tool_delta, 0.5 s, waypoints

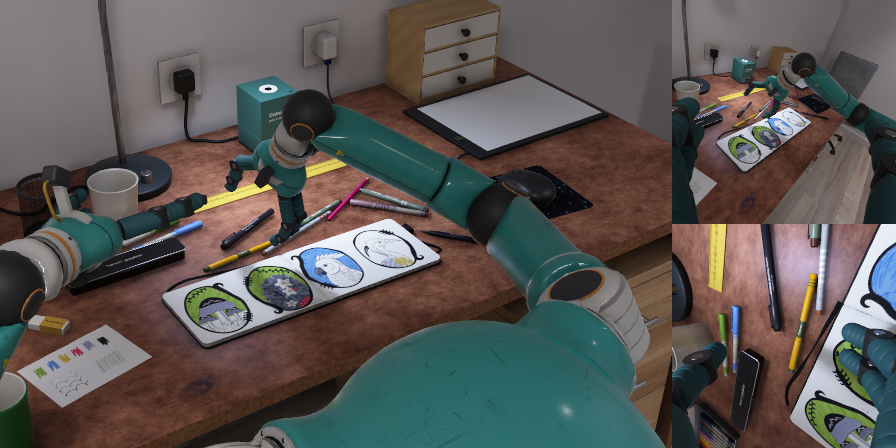R -106 879 1461, -34 86 38, 71 50 -51, 92, tips 0 -56 145, 12 53 147, -12 53 147. L -211 635 1060, 37 16 92, 91 -24 -32, 126, tips 0 75 145, 12 -74 147, -12 -74 147. Camera 974, 1 53 85, 100 -2 0

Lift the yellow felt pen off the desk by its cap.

R489486538490501525501t500500501i500500500m500500500 L500500500500500500500
